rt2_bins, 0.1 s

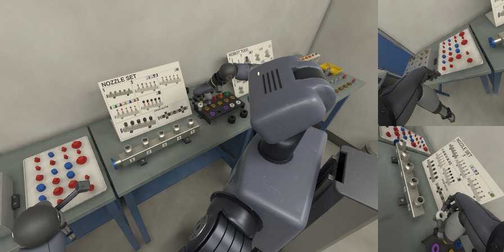R 437 -316 144, 0 0 -100, 95 32 0, 12, tips 17 28 106, 18 65 108, 6 45 65, -10 41 58, -21 41 52. L 470 389 168, 0 0 -100, -100 0 0, 96, tips 15 12 123, 21 -106 124, 4 -106 125, -13 -107 122, -28 -104 102. Base. Camera 56 359 761, 39 -60 -70, -83 -56 1

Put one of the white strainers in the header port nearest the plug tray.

0 134 145 131 128 128 128 255 128 128 128 128 128 128 128 128 128 128 128 128 128 128 128 128 128 128 128 128 128 0 128 128 128 128 128 128 128 128 128 128 128 128 128 128 128 128 128 128
